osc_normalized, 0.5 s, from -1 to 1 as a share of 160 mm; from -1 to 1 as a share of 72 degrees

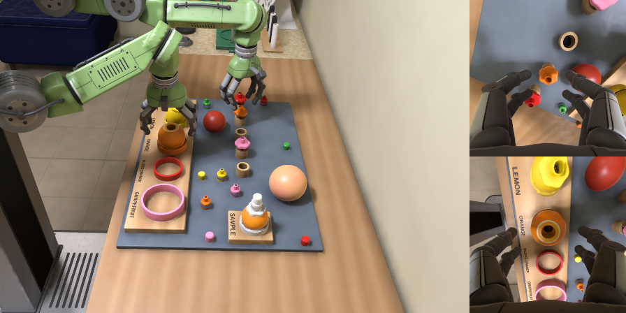R 411 4 970, 1 17 -99, 100 -1 0, 97, tips 19 -56 147, 18 57 147, -18 56 147, -18 -56 147. L 606 161 957, 0 0 -100, -87 -50 0, 52, tips 19 35 146, 18 -34 147, -18 -34 146, -18 34 146. Base. Camera 519 -843 1604, 6 76 -65, 100 -3 6

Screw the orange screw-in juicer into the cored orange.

[0.002, -0.238, 0.003, 0.335, 0.050, 0.011, -0.56, 0.000, 0.000, 0.000, 0.000, 0.000, 0.000, 0.000, 0.000, 0.000, 0.000, 0.000, 0.000, -0.002, -0.002, 0.002, 0.000, 0.000, 0.000, 0.16, 0.000, 0.000, 0.000, 0.000, 0.000, 0.000, 0.000, 0.000, 0.000, 0.000, 0.000, 0.000, 0.000, 0.000, 0.000]
